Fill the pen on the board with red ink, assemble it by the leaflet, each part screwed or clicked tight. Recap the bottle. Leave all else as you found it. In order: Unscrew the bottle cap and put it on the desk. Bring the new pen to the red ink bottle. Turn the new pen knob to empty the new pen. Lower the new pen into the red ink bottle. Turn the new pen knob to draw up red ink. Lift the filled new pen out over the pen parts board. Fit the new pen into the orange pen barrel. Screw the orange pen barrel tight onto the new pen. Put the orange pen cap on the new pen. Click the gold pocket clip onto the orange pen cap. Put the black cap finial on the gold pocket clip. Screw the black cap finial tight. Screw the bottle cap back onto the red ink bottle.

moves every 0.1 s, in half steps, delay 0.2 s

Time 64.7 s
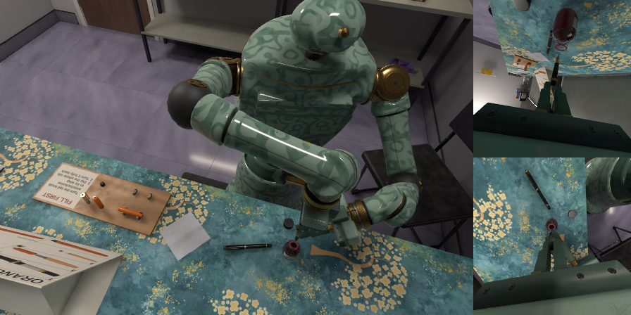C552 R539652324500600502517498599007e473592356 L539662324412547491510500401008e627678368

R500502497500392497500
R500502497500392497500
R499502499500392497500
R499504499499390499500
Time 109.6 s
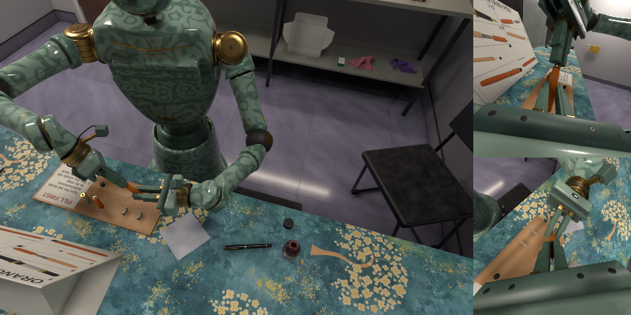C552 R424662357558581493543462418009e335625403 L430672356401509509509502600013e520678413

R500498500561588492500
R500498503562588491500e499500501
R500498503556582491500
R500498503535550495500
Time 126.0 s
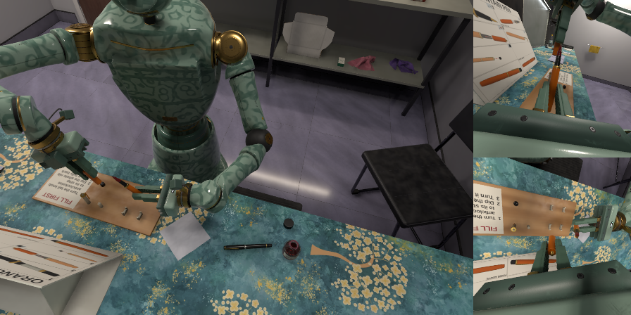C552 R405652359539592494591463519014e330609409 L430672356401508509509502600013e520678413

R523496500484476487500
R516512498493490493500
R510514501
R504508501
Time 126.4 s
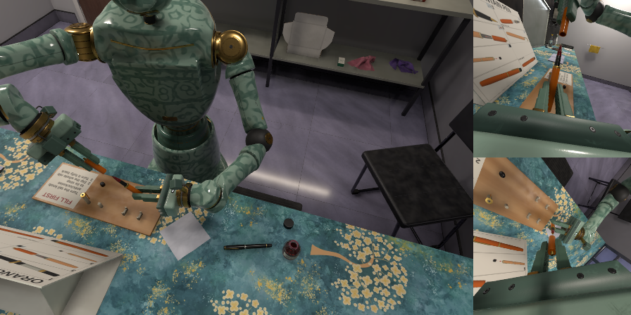C552 R411644359557582493570457557014e327612410 L430672356401509509509502600013e520678413

hold
hold
hold
R501502501
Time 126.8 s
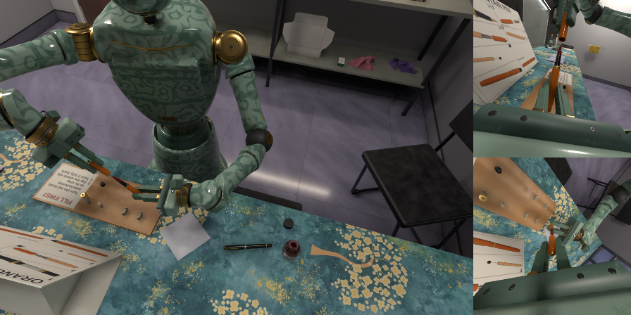C552 R412646359558581493568456559014e327613410 L430672356401509509509502600013e520678413

R504504501500500503500
R508512500
R513518498
R514520500
R514518500
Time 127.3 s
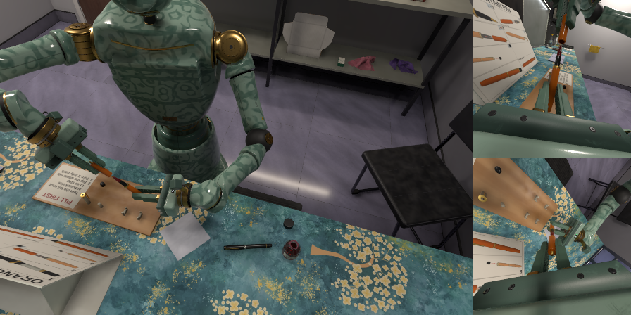C552 R413647358557582493569457558014e328614409 L430672356401509509509502600013e520678413

R511514500
R507508501
R504504501
hold
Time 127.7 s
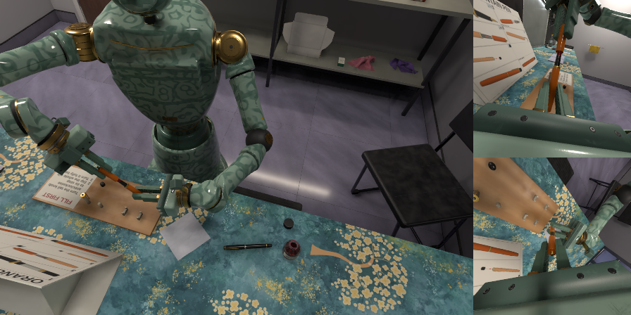C552 R416652358557582493569457558014e330616408 L430672356401509509509502600013e520678413

hold
hold
R506506500
R513516498
R516520498
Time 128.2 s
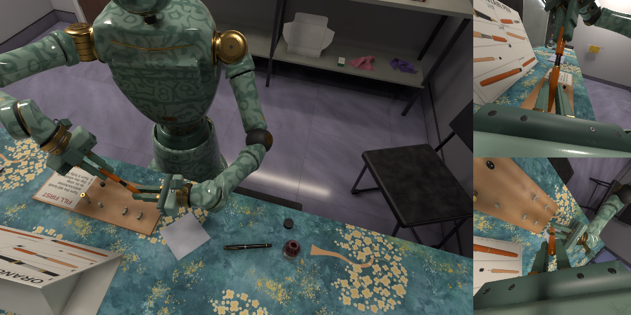C552 R417652358557582493569457558014e330616407 L430672356401509509509502600013e520678413

R514520500499502499500
R511516500 L499496501
R510512501
R508510500 L497492503
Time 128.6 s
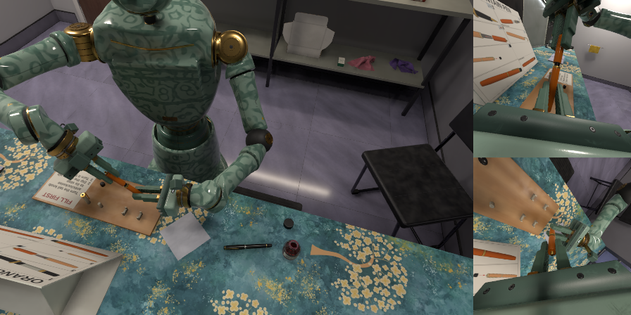C552 R420657357557582492569457558014e332618406 L430672356401508509509502600013e520678413

R510512501 L492488503
L489484506
L487482507
hold
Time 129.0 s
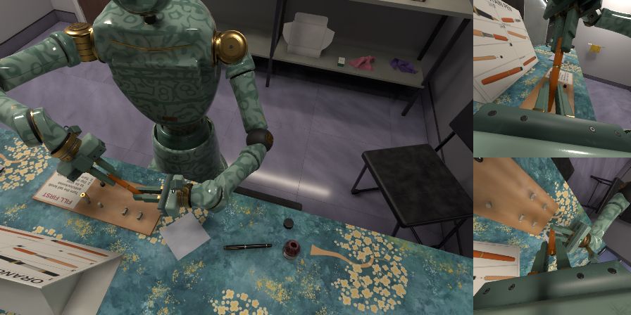C552 R421658357557581492569457558014e332619406 L430672356401510508509502600013e521678413

L487484504
hold
hold
R511516503 L486482506
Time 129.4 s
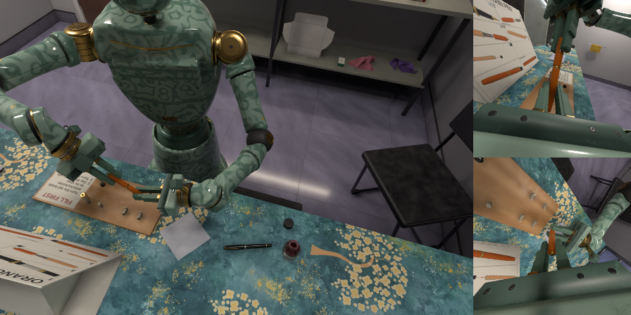C552 R420657357557581492569457558014e332618406 L430672356401510508508502600013e521678413

R514520503 L485478507
R516522501 L483476506
R517524500 L480476506
L479474507
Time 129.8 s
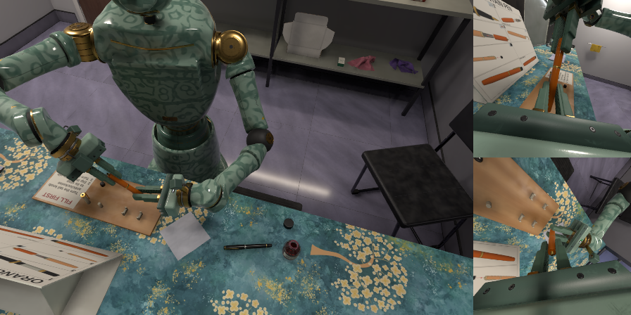C552 R421658357558581492569457558014e332619406 L430672356401510508508502600013e521677413

R517524503
hold
R517526503
L480476509
R514520503 L480478509
R510514504 L483482509
R506510503 L487488507
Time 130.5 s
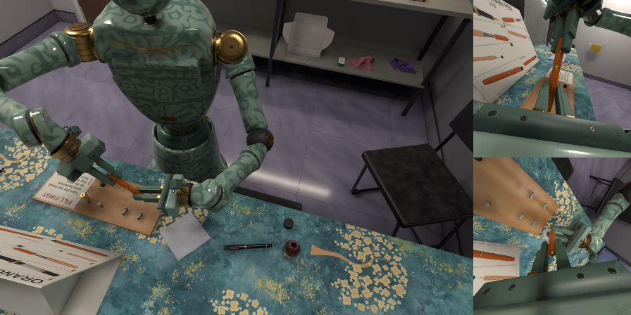C552 R421658357558581492569457558014e332619405 L430672356401511508508502600013e521677412

R501504501 L492492506
R499498501 L494496503
R497494503 L497500503
L500500503
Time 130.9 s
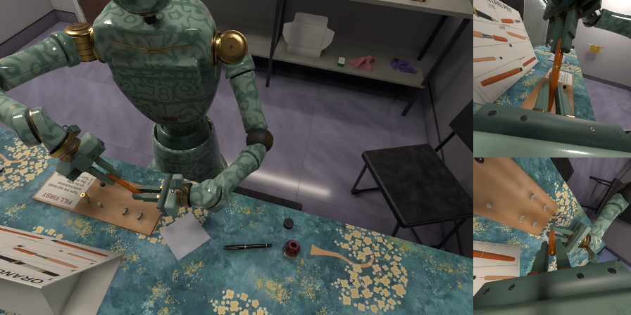C552 R420657357558581492569457558014e332619406 L430672356401509509509502600013e521678413

R499494501
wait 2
R501498501
hold
R499498501500500500500 L501502501
R499498501
R499498501500500500514
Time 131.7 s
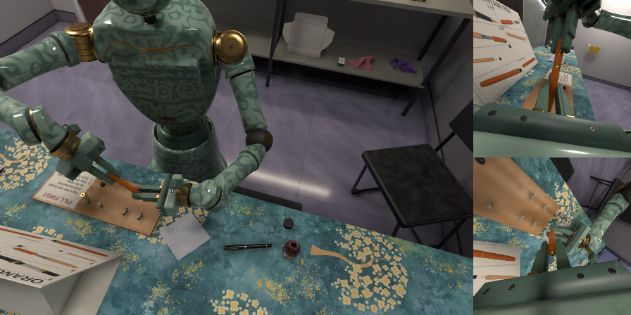C552 R420657358557582492569457558014e332618406 L429672356401508509509502600013e520678413

hold
hold
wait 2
R496490501
R487480502
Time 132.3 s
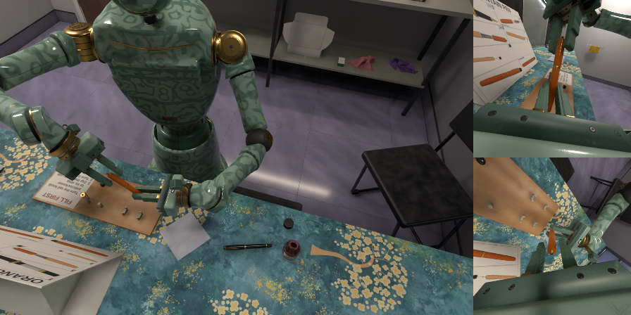C552 R420657358557582492569457558028e332618406 L429672356401509509509502600013e520678413

R477470503496494501500
R469464506490484504500
R466474506480464514500
R465490505469444523500
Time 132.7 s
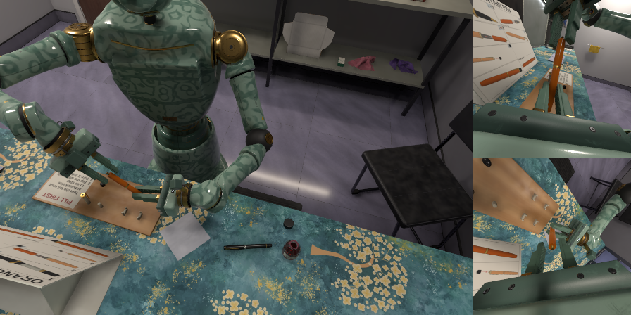C552 R417653358557582492568458560028e330616407 L430672356401509509509502600013e520678413

R465504505462426527500
R466512506461416532500
R468512505464412532500
R468512505466408531500
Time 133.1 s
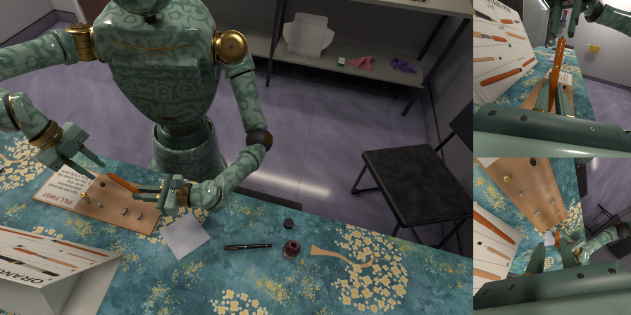C552 R409650359547588495542483589028e330611409 L430672356401508509509502600013e520678413

R468512505472406531500
R465512505478404531500
R465510505483402528500
R468512505489402528500
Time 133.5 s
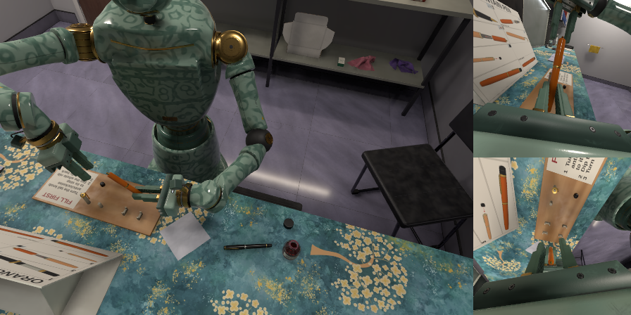C552 R402654359528596497475511596028e332605408 L429672356401509509509502600013e520678413

R468518505492410526500
R468528505496422521500
R466548503499446516500
R466570503500470508500
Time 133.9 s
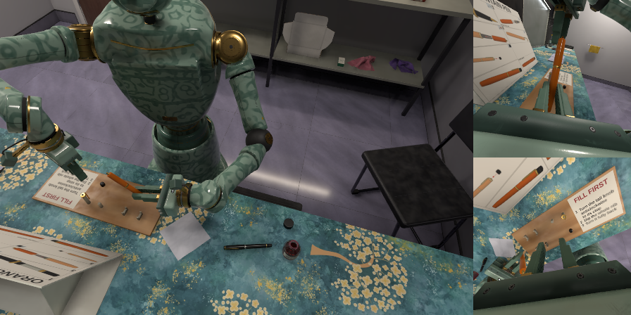C552 R395657360509600500416507553028e336600408 L430672356401508509509502600013e520678413

R472578503500488503500
R479576504
R489554503
R496534501
